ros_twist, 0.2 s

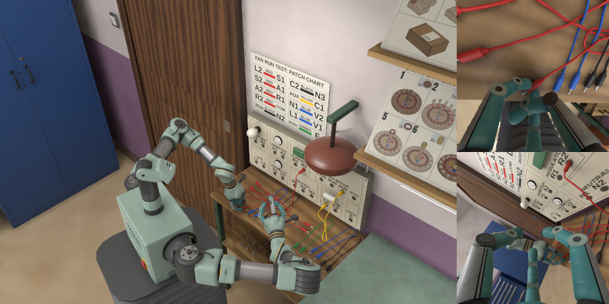R 498 -16 214, 44 89 14, 6 13 -99, 39, tips 0 -28 147, 24 14 147, -24 14 146. L 480 201 15, 21 -15 -96, 78 -57 26, 18, tips 0 -27 101, 12 -4 145, -10 -3 145. Base. Camera -242 -1092 1551, 36 69 -63, 85 -51 -7

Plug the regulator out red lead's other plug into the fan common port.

right_twist: {linear: {x: 0.000, y: 0.000, z: 0.000}, angular: {x: 0.00, y: 0.00, z: 0.00}}
right_gripper: {position: 0.039}
right_thumb: {thumb_x: 0.000, thumb_y: 0.000, thumb_z: 0.000}
right_index: {index_x: 0.000, index_y: 0.000, index_z: 0.000}
right_middle: {middle_x: 0.000, middle_y: 0.000, middle_z: 0.000}
left_twist: {linear: {x: 0.000, y: 0.001, z: 0.007}, angular: {x: 0.00, y: 0.00, z: 0.00}}
left_gripper: {position: 0.003}
left_thumb: {thumb_x: 0.000, thumb_y: 0.000, thumb_z: 0.000}
left_index: {index_x: 0.000, index_y: 0.000, index_z: 0.000}
left_middle: {middle_x: 0.000, middle_y: 0.000, middle_z: 0.000}
cmd_vel: {linear: {x: 0.000, y: 0.000}, angular: {z: 0.00}}
